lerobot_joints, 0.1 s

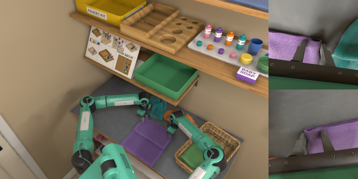R joints 104 11 -111 78 -68 73 -29, 632 17 18, -6 6 -100, -100 -1 6, 36. L joints 93 45 -94 91 -83 86 -43, 632 251 19, -5 -8 -100, 100 1 -5, 36. Torso joints 490. Base. Camera -182 -349 1362, 54 45 -71, 62 -79 -4
{"right_j1.pos": 103.8, "right_j2.pos": 10.9, "right_j3.pos": -111.2, "right_j4.pos": 78.3, "right_j5.pos": -67.8, "right_j6.pos": 73.3, "right_j7.pos": -29.2, "right_grip.pos": 32, "left_j1.pos": 92.7, "left_j2.pos": 45.0, "left_j3.pos": -94.0, "left_j4.pos": 91.2, "left_j5.pos": -83.2, "left_j6.pos": 86.3, "left_j7.pos": -43.4, "left_grip.pos": 32, "t1.pos": 489.8, "forward.pos": 0.0, "left.pos": 0.0, "turn_left.pos": 0.0}

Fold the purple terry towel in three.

{"right_j1.pos": 103.9, "right_j2.pos": 11.3, "right_j3.pos": -111.3, "right_j4.pos": 79.9, "right_j5.pos": -68.1, "right_j6.pos": 72.9, "right_j7.pos": -28.0, "right_grip.pos": 24, "left_j1.pos": 92.6, "left_j2.pos": 45.7, "left_j3.pos": -94.0, "left_j4.pos": 92.5, "left_j5.pos": -83.3, "left_j6.pos": 86.2, "left_j7.pos": -42.8, "left_grip.pos": 23, "t1.pos": 489.6, "forward.pos": 0.0, "left.pos": 0.1, "turn_left.pos": 0.0}
